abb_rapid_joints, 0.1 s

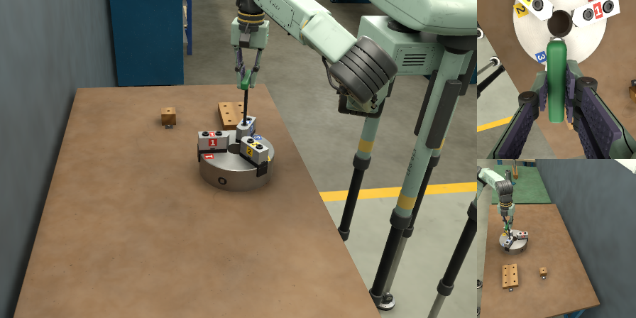R joints -67 118 55 123 47 100 -139, 523 -45 1065, 0 0 -100, 94 -35 0, 17. Torso joints 618. Base. Camera 745 1013 1544, -16 -82 -55, -99 16 5
MoveAbsJ [-66.7,117.8,54.6,122.7,47.1,100.4,-138.9], vmax, fine, tool0;
g_MoveTo 17.0;
Set_torso [618.2];
Set_base [0.0,0.0,0.0];

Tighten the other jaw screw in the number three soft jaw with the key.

MoveAbsJ [-67.0,117.6,54.9,123.4,47.3,100.0,-139.2], vmax, fine, tool0;
g_MoveTo 0.0;
Set_base [-0.1,-0.1,0.0];
